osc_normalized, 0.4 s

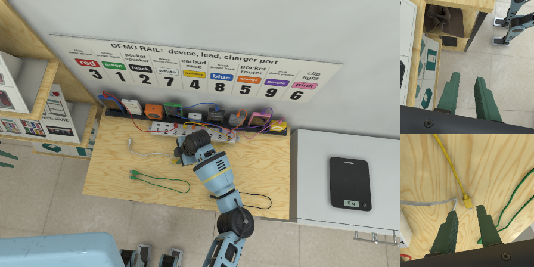R 557 -125 49, -16 40 -90, -93 -37 0, 28. L 444 480 168, -6 -41 -91, -99 12 1, 22. Base. Camera 343 -249 1123, 30 4 -95, 12 -99 0

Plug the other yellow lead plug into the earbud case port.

[-0.026, 0.055, -0.121, -0.023, -0.003, 0.060, 0.70, 0.000, 0.000, 0.000, 0.000, 0.000, 0.000, 0.59, 0.000, 0.000, 0.000]
